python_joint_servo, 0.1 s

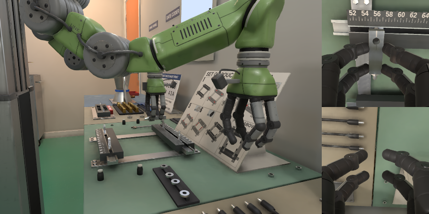R joints 32 -10 54 69 59 -147 -68, 427 -414 128, 0 0 -100, -9 100 0, 20, tips 18 -18 146, 18 18 146, -18 18 147, -18 -18 147. L joints -30 -37 72 67 135 127 -105, 371 32 88, 1 0 -100, 1 -100 0, 14, tips 18 15 146, 18 -15 146, -18 -15 146, -18 15 146. Torso joints 775. Base. Camera 114 -759 273, 33 93 -18, 94 -33 1
right.servo_j([0.557, -0.183, 0.941, 1.200, 1.031, -2.559, -1.184])
right.gripper.move(0.020)
right.move_thumb(0.018, -0.018, 0.146)
right.move_index(0.018, 0.018, 0.146)
right.move_middle(-0.018, 0.018, 0.147)
right.move_ring(-0.018, -0.018, 0.147)
left.servo_j([-0.521, -0.646, 1.264, 1.163, 2.351, 2.216, -1.832])
left.gripper.move(0.014)
left.move_thumb(0.018, 0.015, 0.146)
left.move_index(0.018, -0.015, 0.146)
left.move_middle(-0.018, -0.015, 0.146)
left.move_ring(-0.018, 0.015, 0.146)
torso.move(0.775)
base.move(0.000, 0.000, 0.000)

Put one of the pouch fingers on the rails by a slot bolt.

right.servo_j([0.558, -0.185, 0.942, 1.201, 1.031, -2.560, -1.183])
right.move_middle(-0.018, 0.017, 0.146)
left.servo_j([-0.517, -0.630, 1.260, 1.153, 2.352, 2.211, -1.833])
left.gripper.move(0.000)
left.move_thumb(0.018, -0.006, 0.135)
left.move_index(0.018, 0.015, 0.130)
left.move_middle(-0.018, 0.016, 0.129)
left.move_ring(-0.018, -0.016, 0.129)
